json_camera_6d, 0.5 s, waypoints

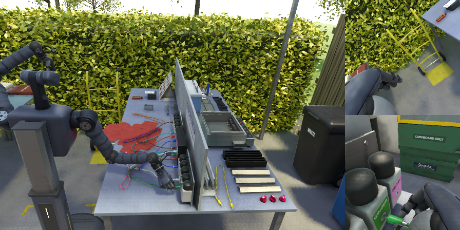R 14 439 1378, 56 70 45, 15 45 -88, 2, tips 15 35 123, 16 59 124, 7 46 62, -10 43 56, -23 41 51. L -886 -312 1636, -4 89 45, 6 45 -89, 96, tips 15 12 123, 21 -106 124, 4 -106 125, -13 -107 122, -28 -104 102. Base. Camera 1081, 4 -89 -45
{"right": {"position": [0.014, 0.439, 1.378], "rotation": [0.817, -0.558, -0.146, 0.150, 0.450, -0.880], "gripper": 0.002, "thumb": [0.015, 0.035, 0.123], "index": [0.016, 0.059, 0.124], "middle": [0.007, 0.046, 0.062], "ring": [-0.010, 0.043, 0.056], "little": [-0.023, 0.041, 0.051]}, "left": {"position": [-0.886, -0.312, 1.636], "rotation": [0.998, 0.008, 0.068, 0.057, 0.451, -0.891], "gripper": 0.096, "thumb": [0.015, 0.012, 0.123], "index": [0.021, -0.106, 0.124], "middle": [0.004, -0.106, 0.125], "ring": [-0.013, -0.107, 0.122], "little": [-0.028, -0.104, 0.102]}, "base": [0.000, 0.000, 0.000]}

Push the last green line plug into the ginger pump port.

{"right": {"position": [0.017, 0.439, 1.379], "rotation": [0.816, -0.560, -0.145, 0.152, 0.450, -0.880], "gripper": 0.000, "thumb": [0.019, 0.064, 0.110], "index": [0.021, 0.030, 0.110], "middle": [0.007, 0.046, 0.063], "ring": [-0.011, 0.043, 0.055], "little": [-0.022, 0.041, 0.051]}, "left": {"position": [-0.884, -0.312, 1.636], "rotation": [0.998, 0.009, 0.068, 0.057, 0.453, -0.890], "gripper": 0.096, "thumb": [0.015, 0.012, 0.123], "index": [0.021, -0.106, 0.124], "middle": [0.004, -0.106, 0.125], "ring": [-0.013, -0.107, 0.122], "little": [-0.028, -0.104, 0.102]}, "base": [0.000, 0.000, 0.000]}
